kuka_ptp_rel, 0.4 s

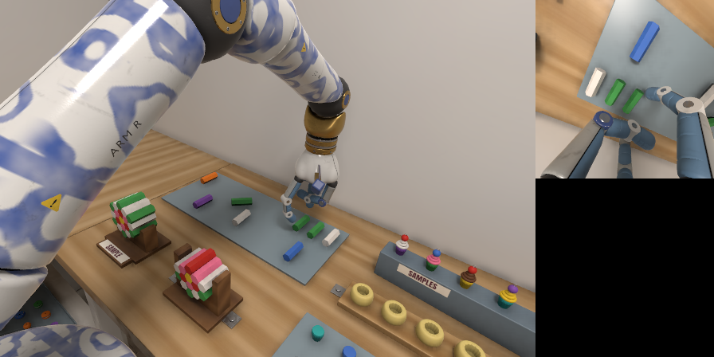R joints 7 46 -2 74 1 61 -90, 620 -83 874, 0 0 -100, 16 99 0, 58, tips 0 29 103, 36 21 147, -36 21 147. Torso joints 482. Base. Camera 81 -240 1252, 79 39 -48, 47 -88 7

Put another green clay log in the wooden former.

PTP_REL {A1 -0.06, A2 1.59, A3 0.09, A4 -0.76, A5 -0.03, A6 -0.84, A7 0.15}
GRIP(58.4)
SET_thumb({thumb_x 0.0, thumb_y 0.1, thumb_z 1.0})
